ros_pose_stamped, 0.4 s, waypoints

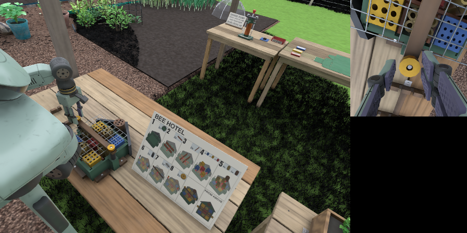R 421 189 160, 0 0 -100, -98 -22 0, 38. Base. Camera 80 -493 821, 65 34 -68, 54 -83 10
pose: {position: {x: 0.4211, y: 0.1888, z: 0.1602}, orientation: {x: -0.780, y: 0.626, z: 0.001, w: 0.000}}
gripper: {position: 0.0375}
base: {forward: 0.0000, left: 0.0000, turn_left: 0.000}

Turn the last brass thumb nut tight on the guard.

pose: {position: {x: 0.4191, y: 0.1891, z: 0.1601}, orientation: {x: -0.976, y: 0.218, z: 0.001, w: 0.000}}
base: {forward: 0.0000, left: -0.0001, turn_left: 0.000}
